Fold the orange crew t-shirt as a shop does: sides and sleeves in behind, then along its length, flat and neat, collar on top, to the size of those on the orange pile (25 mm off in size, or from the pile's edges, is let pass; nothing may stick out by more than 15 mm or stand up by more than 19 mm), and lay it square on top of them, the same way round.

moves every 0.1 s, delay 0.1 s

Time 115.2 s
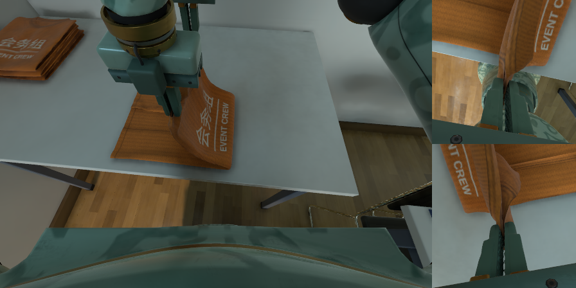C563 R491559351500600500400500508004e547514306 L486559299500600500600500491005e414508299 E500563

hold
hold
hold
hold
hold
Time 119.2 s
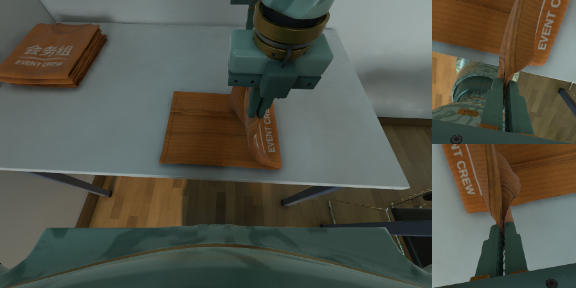C563 R527559350500600499400500503004e584513306 L525559298500600500600500496005e453504304 E500563

R514499499 L515499499e516502499 B500518497
R513499499 L515499499e515503499 B500517497
R513499500 L515500500e514503499 B501516497
R514499500 L514500500501499500500 B501516497
R514499500499499500500 L514500499 B501516497
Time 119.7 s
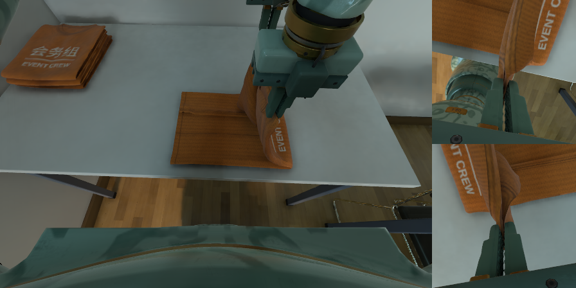C563 R534559350500600500400500502004e590513304 L533559298499600500600501497005e461505303 E500563

R512499499 L513499499 B500515497
R512499499 L513499499 B500514497
R512500499 L512499499500499499500 B500514498
R511499500 L512499500 B501514498
R509499500 L510500500 B501513498
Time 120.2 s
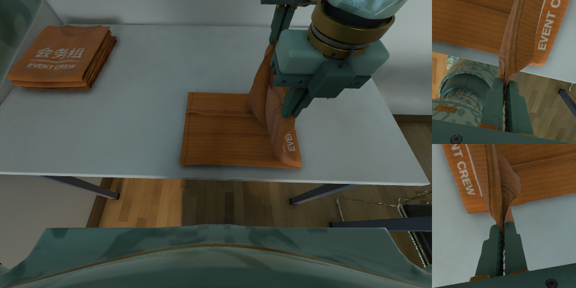C563 R540559350500600500400500501004e594513303 L539559298500600500600500499005e467505301 E500563

R509499500 L510500500 B500512498
R510500499500499500500 L510500499 B500510498
R509499499 L509499498 B500510498
R507499500 L508499500 B500509498
R506500500 L507499500500499500500 B500509499
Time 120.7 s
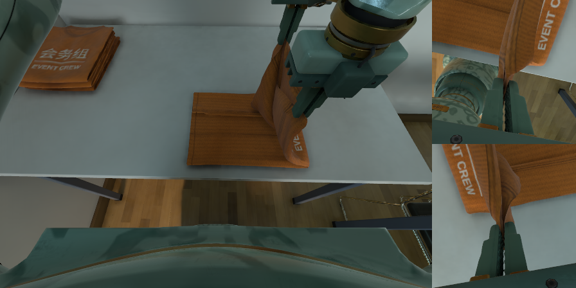C563 R545559350500600499400500500004e597513301 L544559298500600500600500499005e472506300 E500563

R506499499 L507499499 B501508499
R506499499 L506500499 B501507499
R504499500 L505500499 B500505499
R504500500 L504499499 B500504499
R503499499 L503499499 B500504499
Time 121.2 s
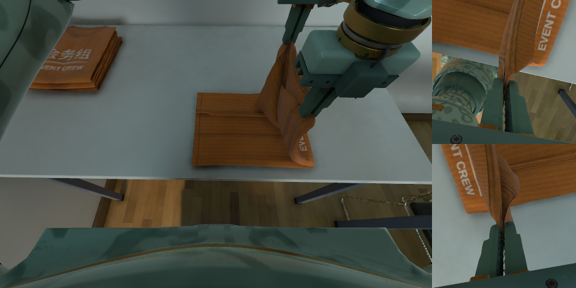C563 R547559350500600499400500500004e599513300 L547559298500600500600500499005e475506299 E500563

R502499500 L502499500
R501499500 L501500500 B500502500
hold
hold
hold
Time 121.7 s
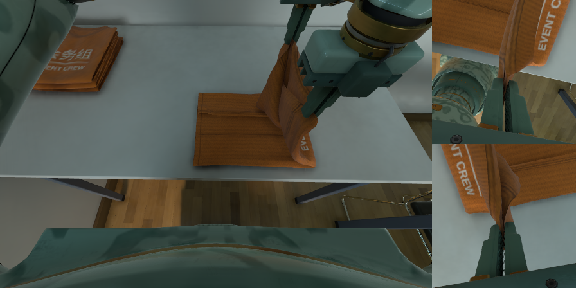C563 R548559350500600500400500500004e600513300 L548559299500600500600500499005e475506299 E500563

hold
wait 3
B500502500
B501511500
B502522500
B503526500
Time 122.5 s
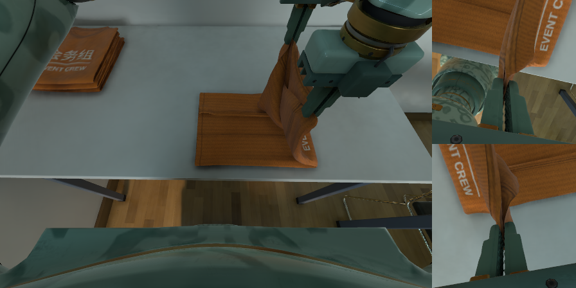C563 R548559350499600500400499500004e599513300 L547559299499600500600501499005e474506299 E500563

B502518500
hold
hold
hold
hold
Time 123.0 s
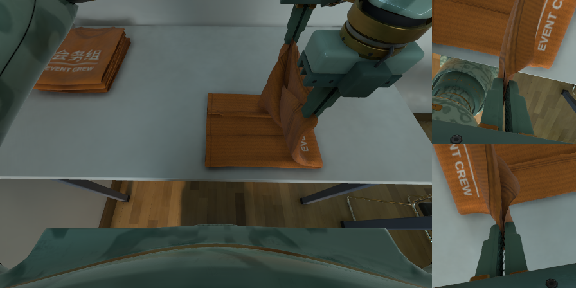C563 R548559350500600500400500500004e599513300 L547559299500600500600500499005e475506299 E500563

hold
hold
hold
hold
hold
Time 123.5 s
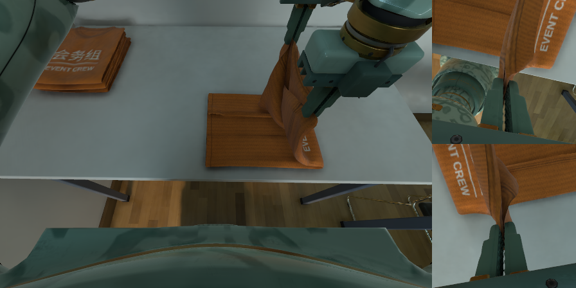C563 R548559350500600500400500500004e600513300 L548559299500600500600500499005e475506299 E500563

R494506499500500497500 L495506498500500497500
R488513498501500495500 L490513497500499495500
R485517499501500494500 L486516499500499494500
R486516500500500494500 L487516499499500494500
R488516499500500494500 L488516499499500494500
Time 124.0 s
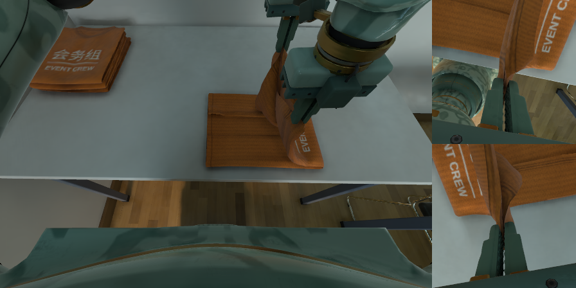C563 R543565350508600500400508500004e594514303 L543565298508600500600492500005e467510303 E500563

R488516499500500493500 L488516499500500494500
R488516499500500493500 L488516499500500493500
R488516500500500494500 L488516499500500493500
R488516500500500494500 L487516499499500494500
R488515500500500494500 L487516499499500494500
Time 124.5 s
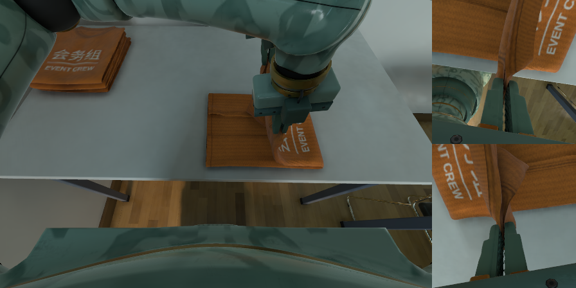C563 R537574350519598499402519500004e584517307 L537574298519598500598481500005e455519308 E500563

R487516499501499493500 L488516499500500494500
R487516499501499494500 L488516499500500494500
R488516499500500494500 L488516499500500494500e477524503
R488515500500500494500 L488516499500500493500
R488516500500500493500 L488516499500500493500
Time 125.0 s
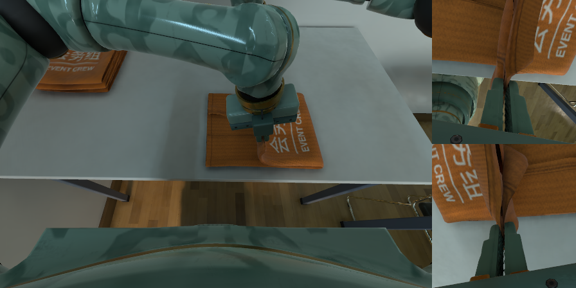C563 R530583350530595500405530500004e573520309 L530583298530595500595470500004e442530310 E500563

R488516500501500493500 L488516499500500494500
R488516500501500494500 L488516499499500494500
R488516500500500494500 L488516499500500494500
R488516499500500494500 L488516499500500493500
R488515499500500493500 L488516499500500493500
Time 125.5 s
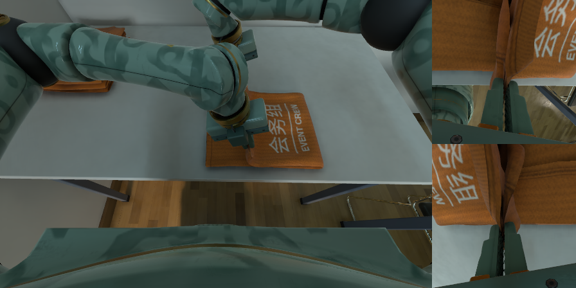C563 R524592350540591500409540500004e560525310 L524591298541591500591459500004e430541308 E500563

R488515499500500493500 L488516499500500494500
R488515500501500494500 L488516499500500494500
R488515500501499494500 L488515499500500494500
R488514500500499493500 L487514499500500493500
R488512500500500493500 L487512499500499493500
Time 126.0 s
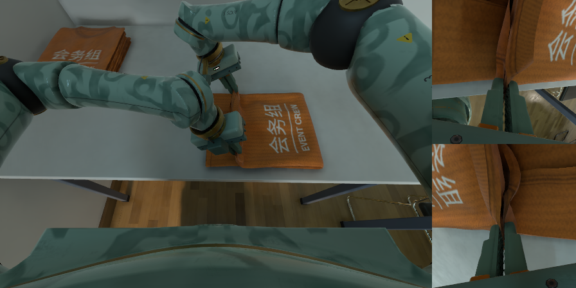C563 R518600350551586500414551500004e545532308 L518600298551586500586449500004e418553302 E500563

R487511500501500494500 L488511499499499494500
R488511500 L489511499
R488511499 L489512499500501499500
R488511500 L488511499
R488510500e480522487 L488510499
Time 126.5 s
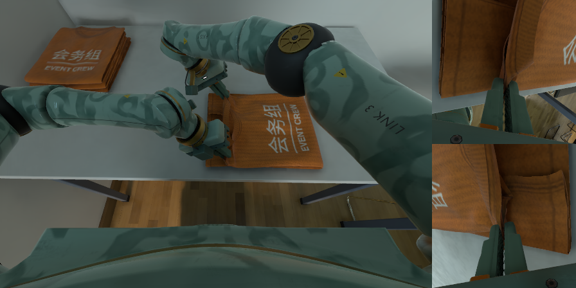C563 R511606350555583500417555500004e532540302 L512606298555583500583445500004e409559296 E500563

R493506500e487517492 L492507500
Re495507497
hold
hold
hold
L500499499
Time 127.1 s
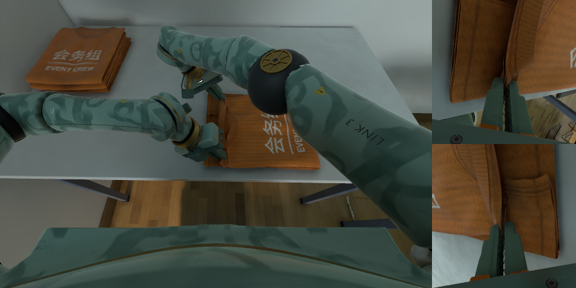C563 R510608350555583500417555500004e528545300 L510608298555583500583445500004e407560294 E500563

hold
hold
L499499499
hold
hold
hold
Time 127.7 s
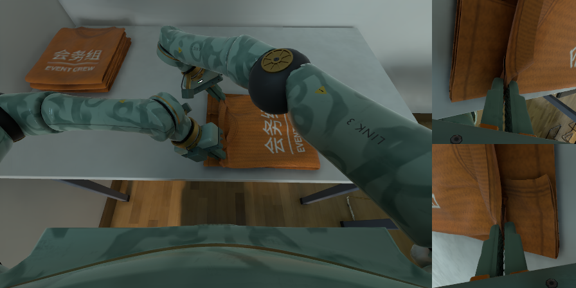C563 R510608350555583500417555500004e529544300 L509608298555583500583445500004e407559294 E500563

R500499500500500500510 L500499499500500500510
R499499500500500501513 L500499499500500500513
R499498499 L500499500500500501500
R499498499500500501509 L500499500500500501508
R500498500500500501500 L500498500500500501500
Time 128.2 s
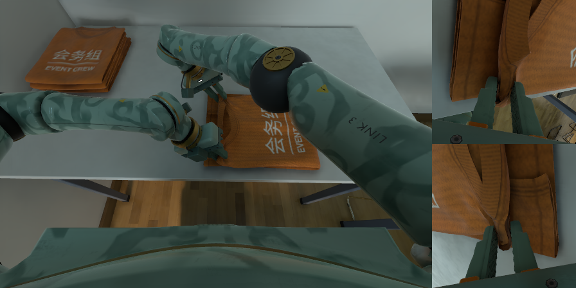C563 R509608350554584500416554500026e529544301 L509608298555584500584445500025e407559295 E500563

R499499500500500502500 L499498500500500502500
R497500500500500504500 L497499500501500505500
R494501499500500507500 L494501500501500507500
R492501499500500509500 L492501499500500508500
R491500500500500509500 L491501500500500509500
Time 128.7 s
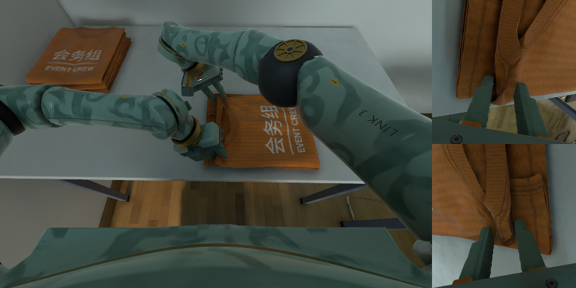C563 R507608350547588500412547500026e534542303 L507608298547588500588453500025e409556297 E500563

R491500500500500509500 L491501500500500509500
R491501499500500509500 L491501500500500509500
R492501500500500509500 L492501499500500509500
R491501500500500509500 L492500499500500509500
R491501499500500509500 L491500500500500509500
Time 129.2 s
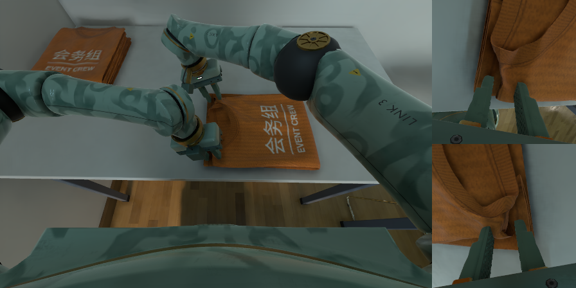C563 R502608351532595500405532500026e540542306 L503608298532595500595468500025e413550301 E500563

R491501499500500509500 L491500500500500509500
R489500500500500509500 L489500500500500509500
R487499500500500510500 L487500500500500510500
R486499499500500510500 L486500500500500510500
R486500500500500510500 L486499500501500510500
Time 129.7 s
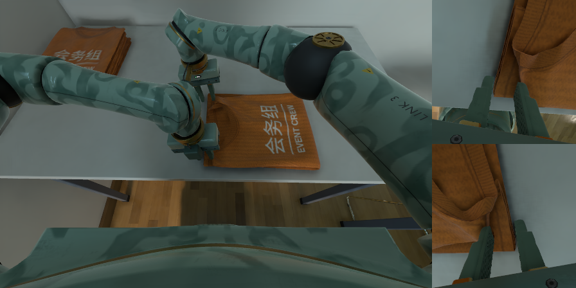C563 R496609350516599500401516500026e545544307 L497609298516599500599484500025e416544303 E500563

R486500500500500510500 L486500499500500510500
R487498500500500509503 L487497499500500509504
R493488499501500506500 L492488501500500507500
R498478499501500503504 L497478502500500504503e503483503
R501472500500500502500 L500473502
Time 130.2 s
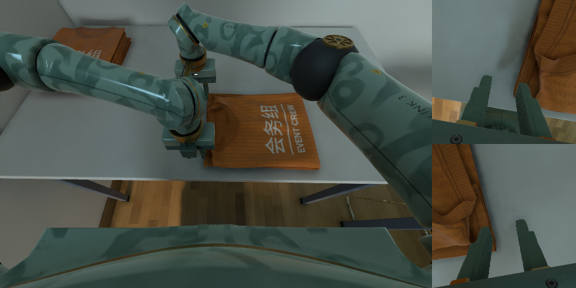C563 R491604350503600500400503500033e548543308 L491604299503600500600497500032e419536305 E500563

R501473499499500501503 L500473501500500501504
R502473500500500501500 L500473502
R502473499500500501504 L500473502500500502503
R502472499500500501500 L500473502
R501474499500500501500 L501475502
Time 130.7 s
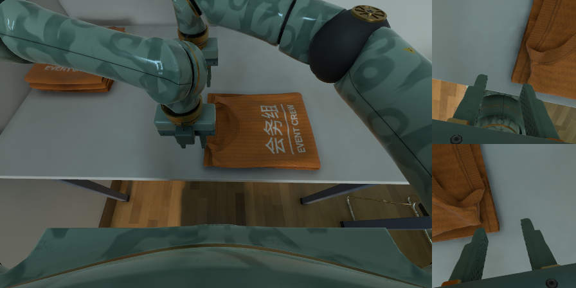C563 R492590350501600500400501500040e552535309 L491590299501600500600499500039e419524305 E500563

R501483500500500501500 L500484501
L500494500
hold
hold
hold
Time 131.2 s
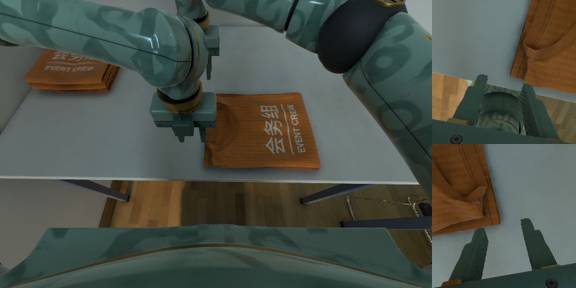C563 R492586350500600500400500500040e552533310 L491586300501600500600499500039e419521305 E500563

hold
B500499501
B500493503
B499485506
L502499499500500501500 B498477510
B498469513
B498462516
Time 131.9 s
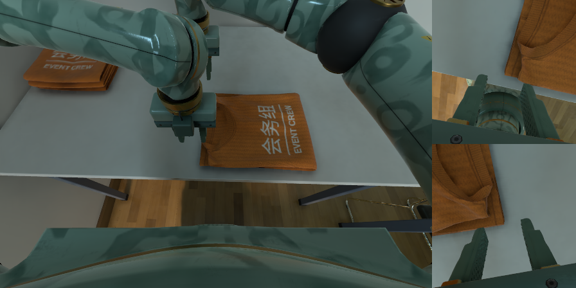C563 R493586350501600500400501500040e554532310 L492586300501600500600499500039e421521304 E500563

B498455519
B498448521
B497443523
B497439525
B497436527
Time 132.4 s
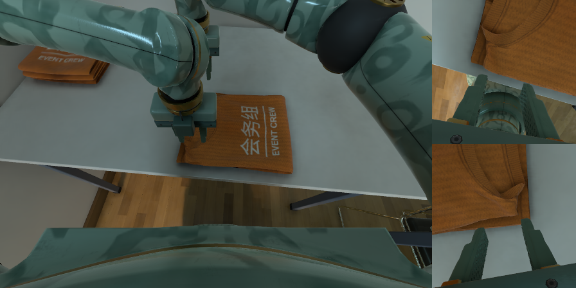C563 R492586350500600500400500500040e555532310 L491586300501600500600499500039e422521304 E500563

B497433528
B497431528
B497431528
B497432528
B497433528
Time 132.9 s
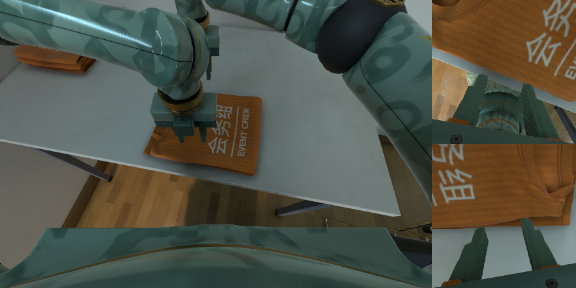C563 R492586350500600500400500500040e555533310 L491586300500600500600500500039e422521304 E500563

B498436527
B498439525
B497444523
B497450521
B498456518
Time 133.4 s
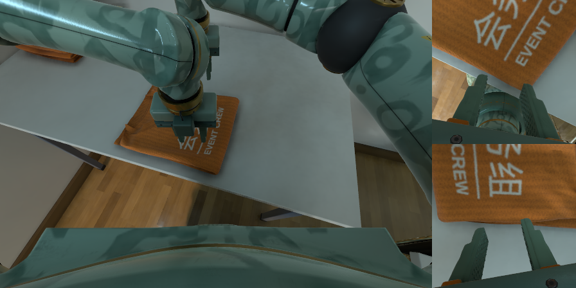C563 R492586350500600500400500500040e554533310 L491586300500600500600500500039e421521304 E500563

B498463515
B498470512
B499477509
B499486506
B500494503
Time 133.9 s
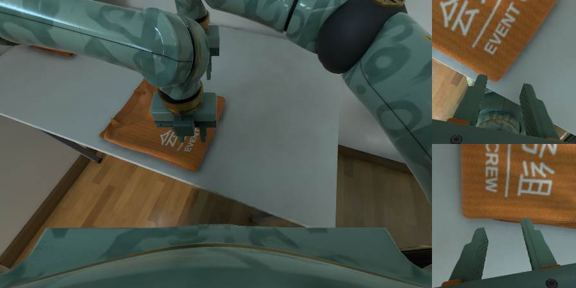C563 R492586350500600500400500500040e552533310 L491586300500600500600500500039e420521305 E500563

hold
hold
hold
hold
R505504496496503502500 L501504499497503502500
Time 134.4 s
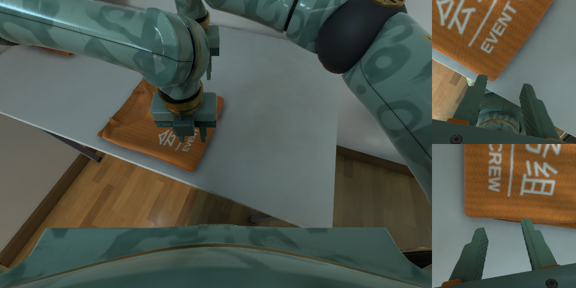C563 R492586350500600500400500500040e552533310 L491586300500600500600500500039e420521305 E500563

R510509492493506505500 L501509500494506504503
R513511491491507506500 L502511500493507506500
R512511491491507506503 L502510500493507506500
R511510490491507506500 L502510500493507505500
R512511490491507506500 L502511500493507505500
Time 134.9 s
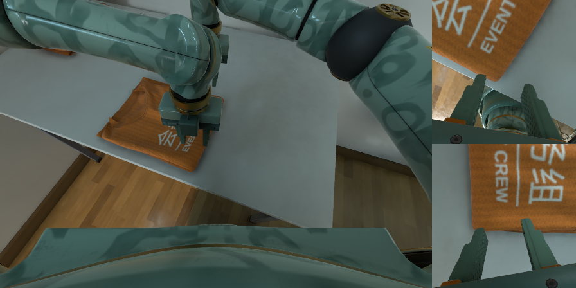C563 R497591347491599487401493510043e562539310 L492590300492599490599507490042e426524307 E500563

R512511491490506506500 L502511500493507506500
R512510491490507506500 L502510500493507506503
R512510491491507505500 L502510500493507505500
R512510491491507505503 L501510500493507505500
R512510491491507506500 L501510500493507505500
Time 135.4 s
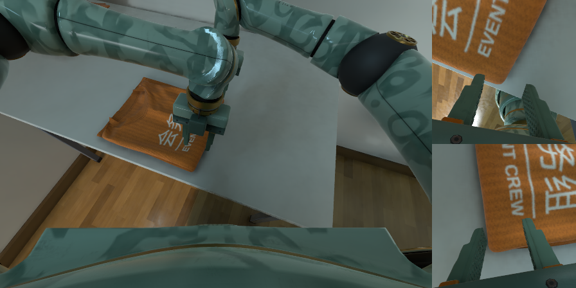C563 R504596342479594473404486524043e571547309 L493596300481596479596514476045e434528309 E500563

R511509491491506506500 L502509500494507505500
R507506494494504503500 L501506500496504503500
hold
R499499499500500500500 L499499499500500500500
L500499499
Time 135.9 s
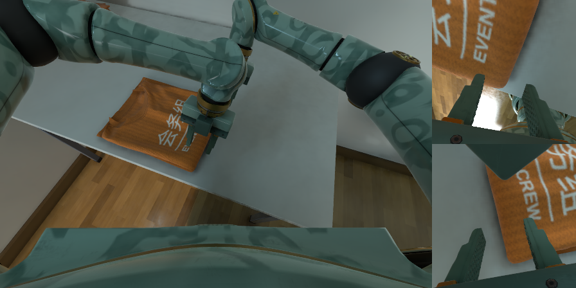C563 R507599340471589465407483533046e575551308 L494599301474593473593517468045e439530309 E500563

hold
hold
hold
R499504500500500500497 L499503501500500500497
R497508501500500500495 L498507502500500500496
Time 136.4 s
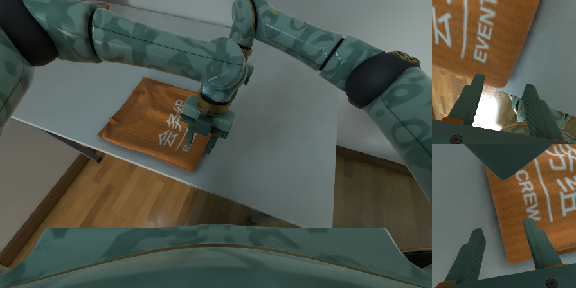C563 R507600340471589466407483533043e575551308 L494600301473593473593517467042e439530310 E500563

R496511501 L498510503
R496510502 L498510503
R497510501 L498509503
R497509501 L498509503
R497509500 L499509502501500500497
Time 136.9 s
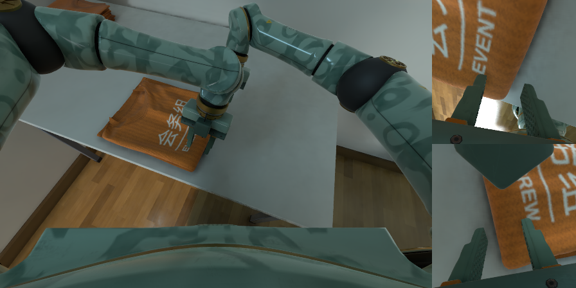C563 R505605341471589465407483533041e572553308 L492605303473592473593517467041e438534309 E500563

R499508500500500500497 L500508500
R500508500 L500507500e500509500
R500508500 L500508499
R500508500 L500508499
R500507499 L500507500
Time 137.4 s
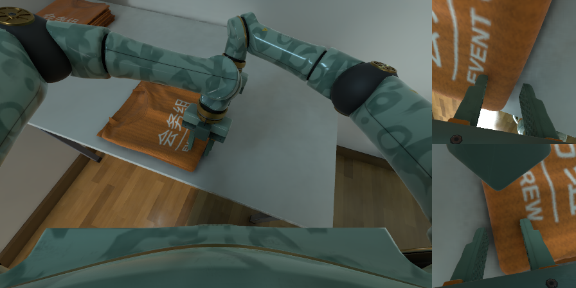C563 R505610341471589465407483533038e571555307 L492609303473593473593517468038e438538309 E500563

R500504499 L500504500
hold
L500500499
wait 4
L501500500
hold
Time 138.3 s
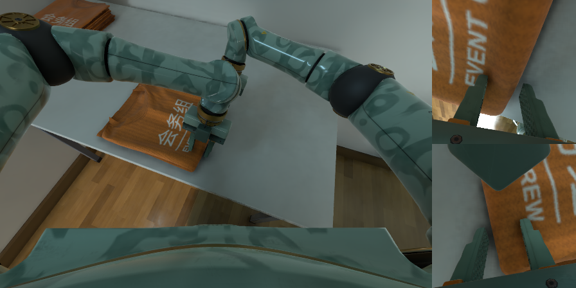C563 R505611341471589465407483533038e570556307 L492611303473593474593517468038e438539309 E500563

hold
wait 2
R500501499 L500500500
L500501500
R500502500 L500502500
R500502500 L500502499
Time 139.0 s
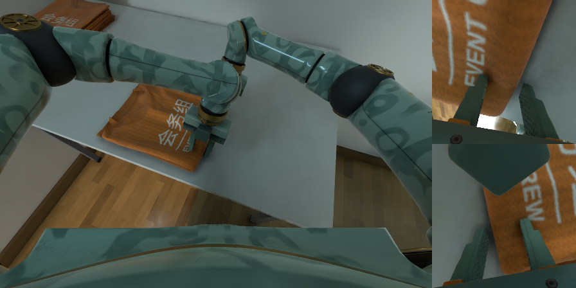C563 R505611341471589465407483533038e570556307 L493611303473593474593517468038e439539309 E500563

L500502499
R500501499 L500502500
R500501499 L500502500
L500502500
R500502500 L500502499
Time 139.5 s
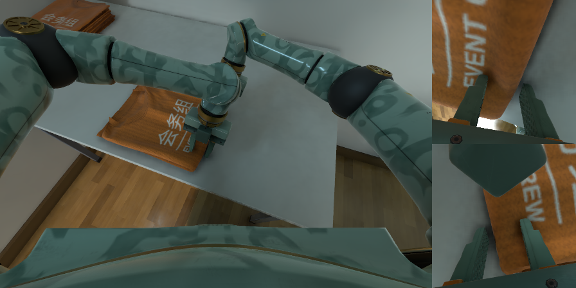C563 R505612341471589465407483533038e570556307 L493612303473593474593518468038e439540309 E500563

L500502499
L500502499
R501501499
hold
R500501500
R500501500
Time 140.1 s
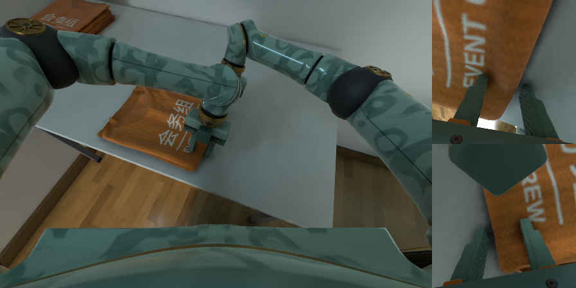C563 R505613341471589465407482533038e570557307 L493613303473593474593518468038e439540309 E500563

hold
hold
hold
R500502500
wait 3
R501502500500500500488 L499501500500500500487
hold
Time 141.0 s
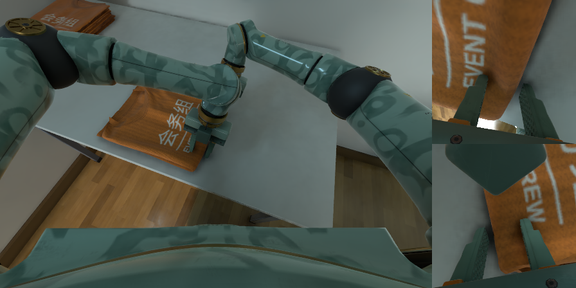C563 R505613341471589465407482533037e570557307 L493613303473593474593518467030e439540309 E500563

hold
R501502499500500499497 L500502499
hold
hold
R500503500500500499490 L500501499499500500490
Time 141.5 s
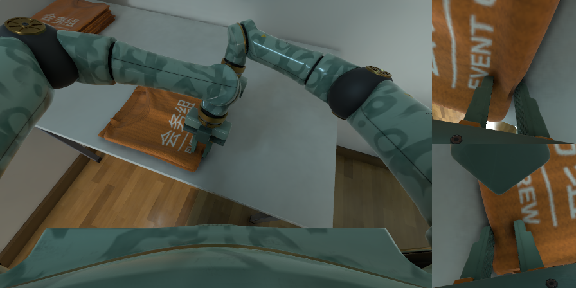C563 R505613341470589466407482533025e570557307 L493613303473593474593518468026e439540309 E500563

R500503500500500499490 L500502499499500500490
R501503500500500499496 L500502500500500500496
L500502500
hold
R500502499
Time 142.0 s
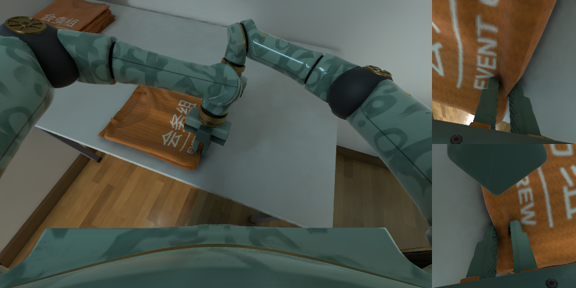C563 R505612341471589465407482532015e570557307 L493612303472593474593518467014e439540309 E500563

R500502500500500499492 L500502500499500499493
R500503500500500499493 L500502500499500499493
R501504500 L500502500
R501503500500501500495 L500502500500500500500
R501503500500501500495
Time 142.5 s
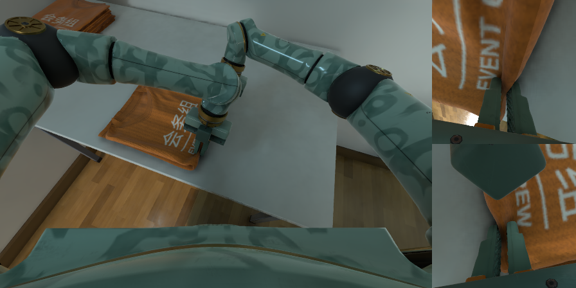C563 R505612341470589465407482532006e570556307 L493612303473592473593518467008e439540309 E500563

R502504500500500499500
R502503500
R501503500 L500501500
R501503500
L500502499
hold
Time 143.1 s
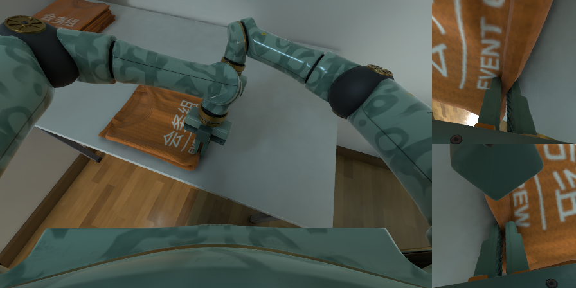C563 R505611341470589465407482532006e570556307 L493612303473592474593518467008e439540309 E500563

R501502500
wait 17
R501502500
hold
hold
hold
R501503500
hold
hold
hold
R501502500
hold
hold
hold
hold
R501503500
hold
hold
hold
R501502500
hold
hold
hold
hold
hold
R501499500 L498495500
